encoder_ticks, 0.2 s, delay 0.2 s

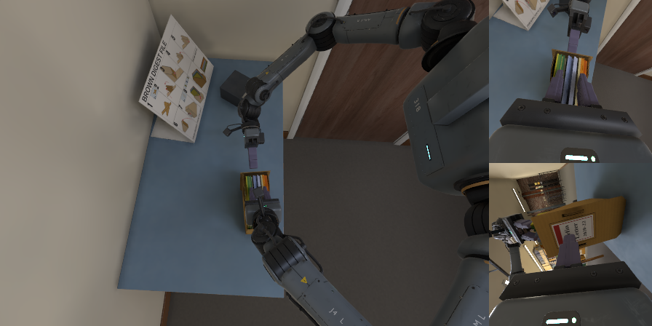R joints 55 33 -87 73 -26 47 -53, 494 -3 965, -12 97 -22, 3 -22 -98, 0. L joints 91 57 -113 109 -26 18 -117, 479 121 1051, 10 -74 -66, -99 -13 0, 30. Torso joints 519. Base. Camera 529 342 1828, 0 -38 -93, -100 -5 2
2677,2427,1059,2876,1757,2578,1440,0,3082,2694,762,3292,1747,2251,719,30,519,0,0,2048

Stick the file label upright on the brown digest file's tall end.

2685,2415,1063,2905,1749,2526,1459,0,3080,2693,759,3293,1746,2247,718,30,519,0,0,2048
